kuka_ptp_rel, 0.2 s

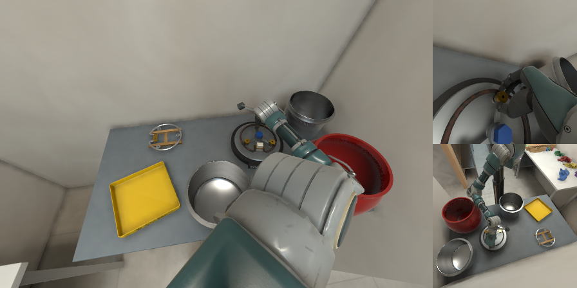R joints -28 40 35 100 17 -71 56, 305 -606 104, 0 -1 -100, 34 -94 0, 22, tips 14 28 125, 24 65 126, 6 65 126, -10 40 66, -22 39 60. Torso joints 774. Base. Head -48 56. Camera 99 -58 733, 37 -41 -83, -74 -67 0

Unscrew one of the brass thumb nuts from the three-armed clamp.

PTP_REL {A1 -3.21, A2 1.29, A3 1.22, A4 -0.33, A5 5.02, A6 5.33, A7 -6.67}
GRIP(4.9)
SET_thumb({thumb_x 2.1, thumb_y 15.9, thumb_z -4.9})
SET_index({index_x -1.1, index_y -7.5, index_z -2.0})
SET_middle({middle_x 0.0, middle_y -7.3, middle_z -2.9})
SET_ring({ring_x 0.1, ring_y 0.2, ring_z -3.3})
SET_little({little_x 0.9, little_y -0.3, little_z -2.0})
